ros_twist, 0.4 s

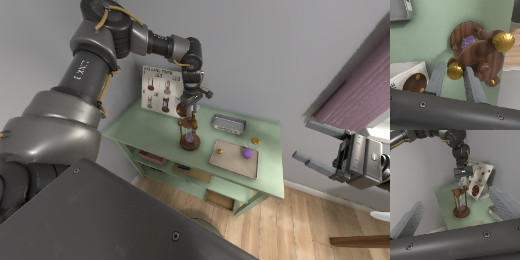R 427 -134 1184, 25 97 -7, 97 -24 8, 110. L 574 271 1004, 0 0 -100, -97 22 0, 32. Camera 120 35 1451, 59 29 -75, 44 -90 0

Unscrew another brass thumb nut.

right_twist: {linear: {x: 0.000, y: 0.000, z: 0.000}, angular: {x: 0.00, y: 0.00, z: 0.00}}
right_gripper: {position: 0.110}
left_twist: {linear: {x: -0.002, y: 0.000, z: 0.001}, angular: {x: 0.00, y: -0.01, z: -1.33}}
left_gripper: {position: 0.032}
